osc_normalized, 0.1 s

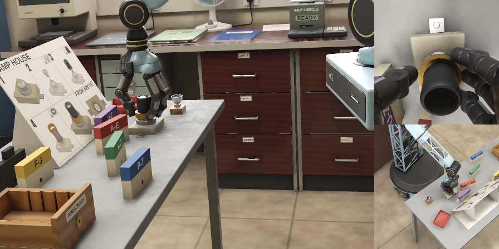R 640 -386 861, 0 0 -100, -93 36 0, 58, tips 0 -37 176, 30 26 178, 0 44 178, -30 28 179. Camera 493 1341 1337, 1 -96 -29, -100 1 -8

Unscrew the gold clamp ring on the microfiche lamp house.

[0.000, -0.005, 0.001, -0.001, -0.003, -0.107, 0.02, 0.000, -0.021, 0.000, 0.000, 0.055, -0.004, 0.000, 0.022, -0.001, 0.000, 0.049, -0.001]
